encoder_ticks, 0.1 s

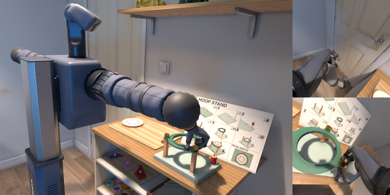R joints 47 94 -70 134 39 -57 74, 402 -384 130, -1 0 -100, 97 -25 -1, 20, tips 17 22 106, 17 70 108, 7 44 65, -10 41 58, -22 41 52. L joints 66 118 -94 140 13 -50 154, 378 491 213, 68 -18 -71, -26 -97 0, 39, tips 15 -10 115, 15 -84 116, 6 -43 74, -10 -40 66, -21 -39 60. Torso joints 718. Base. Camera -348 -893 600, 64 72 -26, 76 -65 4
2588,3119,1252,3573,2492,1402,2888,20,17,22,106,17,70,108,7,44,65,-10,41,58,-22,41,52,2797,3388,983,3640,2191,1484,3795,39,15,-10,115,15,-84,116,6,-43,74,-10,-40,66,-21,-39,60,718,0,0,2048

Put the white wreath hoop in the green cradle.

2560,3168,1268,3519,2645,1611,2570,19,16,23,107,17,71,107,7,43,72,-10,40,64,-21,39,56,2797,3387,983,3640,2192,1484,3794,39,15,-10,115,15,-84,116,6,-43,74,-10,-41,65,-21,-39,60,718,0,0,2048
